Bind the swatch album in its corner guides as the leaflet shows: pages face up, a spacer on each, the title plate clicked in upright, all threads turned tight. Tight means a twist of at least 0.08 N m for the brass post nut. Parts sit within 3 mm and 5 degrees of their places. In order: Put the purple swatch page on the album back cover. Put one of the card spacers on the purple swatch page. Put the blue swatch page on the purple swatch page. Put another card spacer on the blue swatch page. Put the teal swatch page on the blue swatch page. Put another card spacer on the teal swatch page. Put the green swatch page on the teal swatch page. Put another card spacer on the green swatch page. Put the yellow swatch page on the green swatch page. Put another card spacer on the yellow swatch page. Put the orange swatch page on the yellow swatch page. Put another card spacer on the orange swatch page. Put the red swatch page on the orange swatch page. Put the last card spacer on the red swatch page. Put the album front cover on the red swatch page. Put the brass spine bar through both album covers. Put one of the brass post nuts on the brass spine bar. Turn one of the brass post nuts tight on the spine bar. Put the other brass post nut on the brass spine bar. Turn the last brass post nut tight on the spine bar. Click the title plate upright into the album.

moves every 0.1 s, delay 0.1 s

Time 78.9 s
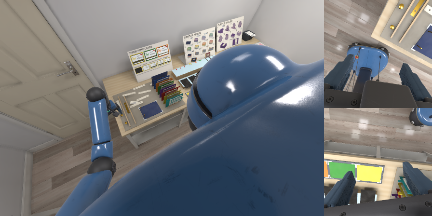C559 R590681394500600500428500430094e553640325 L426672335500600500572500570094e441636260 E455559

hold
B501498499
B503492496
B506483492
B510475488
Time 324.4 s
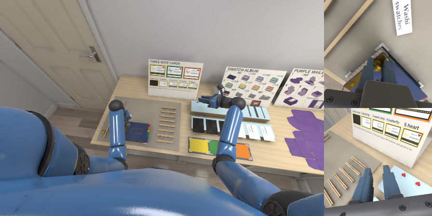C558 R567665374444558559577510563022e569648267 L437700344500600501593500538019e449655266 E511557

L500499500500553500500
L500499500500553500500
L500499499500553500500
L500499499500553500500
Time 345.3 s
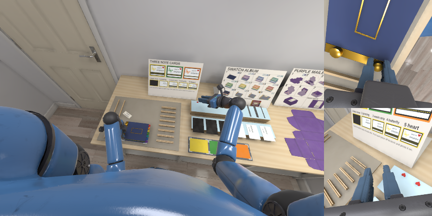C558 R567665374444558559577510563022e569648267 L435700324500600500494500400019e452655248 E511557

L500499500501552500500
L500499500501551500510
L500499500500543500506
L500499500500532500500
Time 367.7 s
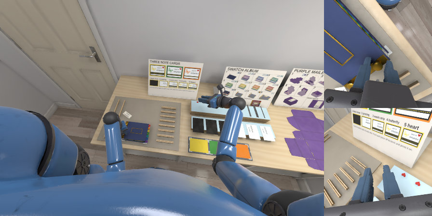C558 R567665374444558559577510563022e569648267 L435700324500600500413500451029e452655248 E511557

L500490516500496500500
L499491529500493500500
L498495541500489500500
L498499549500487500500
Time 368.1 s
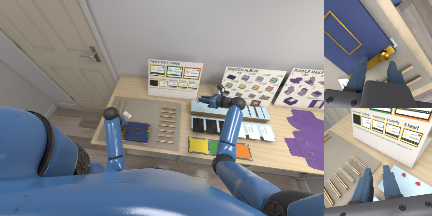C557 R567665374444558559577510563022e569648267 L434696334499600500417500444042e449655260 E511557

L498500552500487500500
L498500551500487500500
L498504546501488500500
L498509539501490500500
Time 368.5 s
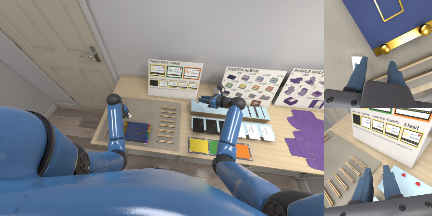C558 R567665374444558559577510563022e569648267 L434696354499600499429499430042e447653277 E511557

L499514528501493499500
L499517519501496499500
L499514510501498500500
L500508504501499500500
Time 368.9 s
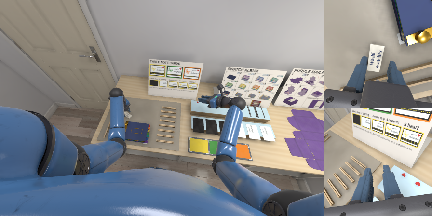C558 R567665374444558559577510563022e569648267 L433703368500600500438500422042e445649289 E511557

hold
L500500501
L500500500500500500500
hold
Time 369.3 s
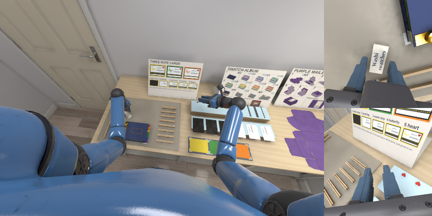C558 R567665374444558559577510563022e569648267 L433705369500600500438501421042e445649290 E511557

hold
L500501500
L499504500
L499507499
L499510499500499500500
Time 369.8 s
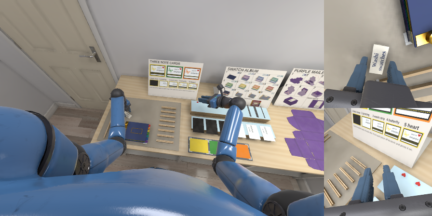C558 R567665374444558559577510563022e569648267 L433706369500600500438500421042e445649290 E511557

L499510500
L500507500
L500504500
hold
